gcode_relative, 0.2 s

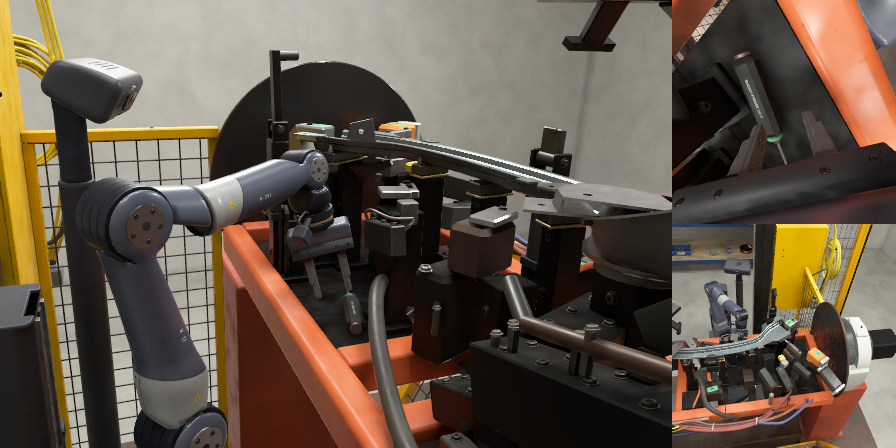R 351 118 57, 24 -7 -97, -92 29 -25, 46. Camera -7 -813 480, 35 89 -29, 93 -36 2

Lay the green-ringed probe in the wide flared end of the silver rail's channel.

G91 G1 X4.1 Y-28.1 Z-7.6 A-1.8 B-3.2 C-0.2 S44.3
